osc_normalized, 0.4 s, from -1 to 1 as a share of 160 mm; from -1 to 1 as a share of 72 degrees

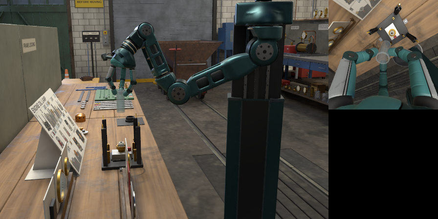R 176 -520 295, 9 -13 -99, -67 72 -15, 27, tips 0 -21 152, 18 10 152, -20 11 152. Base. Camera 1353 -130 517, -96 -18 -23, -18 98 -1

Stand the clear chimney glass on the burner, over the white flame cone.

[0.007, 0.004, 0.004, 0.000, 0.000, 0.000, 0.84, 0.000, 0.000, 0.000, 0.000, 0.000, 0.000, 0.000, -0.006, 0.000, 0.000, 0.000, -0.017]
